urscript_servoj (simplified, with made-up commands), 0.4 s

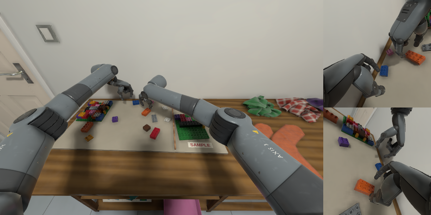R joints 83 13 -69 54 70 -50 6, 721 129 68, 12 -6 -99, 63 78 3, 27, tips 17 17 123, 26 76 125, 6 44 75, -13 40 66. L joints 71 47 -49 53 87 -64 -21, 770 271 101, 0 0 -100, -81 59 0, 26, tips 16 -17 124, 26 -76 124, 6 -44 75, -13 -40 66. Torso joints 537. Base. Head 3 38. Camera 137 5 505, 79 4 -61, 5 -100 0
right: servoj([1.4495, 0.2355, -1.2109, 0.9420, 1.2243, -0.8784, 0.1029])
right: rq_move(183)
right: set_thumb([0.017, 0.017, 0.123])
right: set_index([0.026, 0.076, 0.125])
right: set_middle([0.006, 0.044, 0.075])
right: set_ring([-0.013, 0.040, 0.066])
left: servoj([1.2356, 0.8183, -0.8493, 0.9276, 1.5127, -1.1179, -0.3729])
left: rq_move(185)
left: set_thumb([0.016, -0.017, 0.124])
left: set_index([0.026, -0.076, 0.124])
left: set_middle([0.006, -0.044, 0.075])
left: set_ring([-0.013, -0.040, 0.066])
set_torso([0.537])
set_base([0.000, 0.000, 0.0000])
set_head([0.0497, 0.6560])

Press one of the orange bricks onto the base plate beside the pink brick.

right: servoj([1.4450, 0.2343, -1.2119, 0.9403, 1.2215, -0.8724, 0.1020])
right: set_middle([0.006, 0.043, 0.074])
left: servoj([1.2336, 0.8199, -0.8508, 0.9331, 1.5099, -1.1166, -0.3683])
set_base([0.000, 0.000, -0.0003])
